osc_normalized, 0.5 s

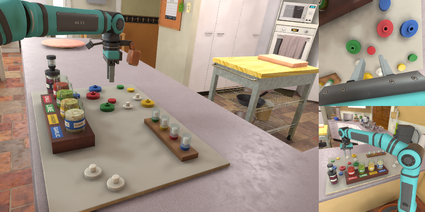R 586 390 126, 0 0 -100, 6 100 0, 38. Camera 345 -563 432, 42 82 -40, 90 -42 9

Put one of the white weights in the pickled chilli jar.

[0.604, 0.022, -0.271, -0.004, 0.007, 0.152, 0.31]
